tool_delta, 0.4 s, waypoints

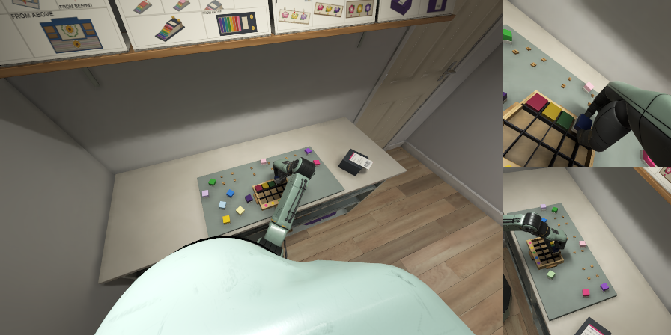R 144 744 500, 1 100 0, -32 0 95, 14, tips 20 33 148, 21 79 150, 9 54 76, -13 51 67. Base. Camera 826, 0 79 61, 100 0 0

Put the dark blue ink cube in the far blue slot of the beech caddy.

R500499510500500501486t501512497i502488497m500500500r500500500 B500500500
